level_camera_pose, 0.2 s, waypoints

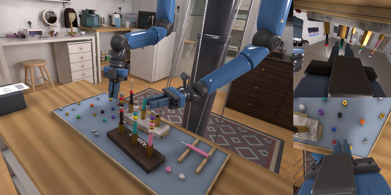R -122 353 702, -8 96 -28, -96 0 27, 11. L 39 312 578, -90 10 -42, 42 -3 -91, 22. Base. Camera 404, 3 45 89, 100 -7 0
R470588426492596472404500527011 L510578394410510458542497409022 B500500500

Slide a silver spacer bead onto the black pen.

R472578423490596473406500534010 L515578396411522459540491409022
